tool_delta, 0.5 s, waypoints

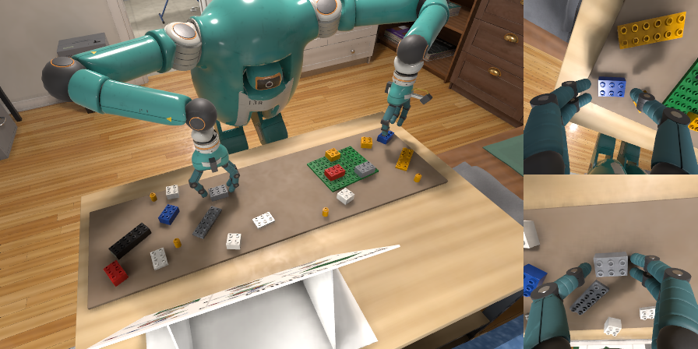R -151 622 587, 1 100 -1, 94 -1 35, 55, tips 0 -37 145, 12 36 147, -12 36 147. L 367 595 800, 0 100 -2, -68 -2 -73, 55, tips 0 37 145, 12 -36 146, -12 -36 146. Base. Camera 1436, -3 70 71, 100 5 0

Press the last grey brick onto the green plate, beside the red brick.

R500500502500500500473t500523496i500482497m500482497 L500500500500500499501t500500500 B500500500
